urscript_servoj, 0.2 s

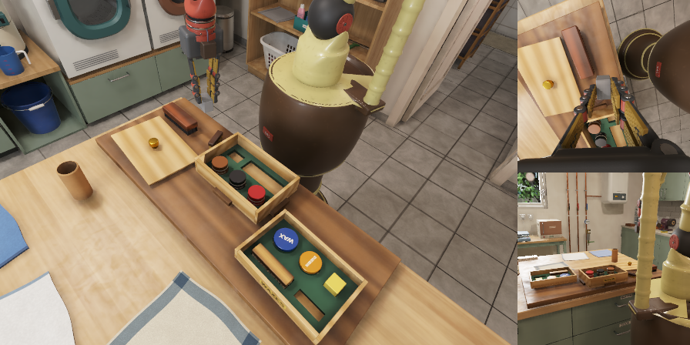R joints 2 -12 35 115 -2 41 -88, 421 -16 1032, 0 -2 -100, -100 4 0, 27. Torso joints 255. Camera 693 616 1505, -40 -52 -76, -84 53 8
servoj([0.0307, -0.2020, 0.6132, 2.0075, -0.0305, 0.7187, -1.5374])
rq_move(203)
set_torso([0.255])

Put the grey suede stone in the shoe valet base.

servoj([-0.1100, -0.2051, 0.6132, 2.0131, -0.0146, 0.7202, -1.5132])
rq_move(221)
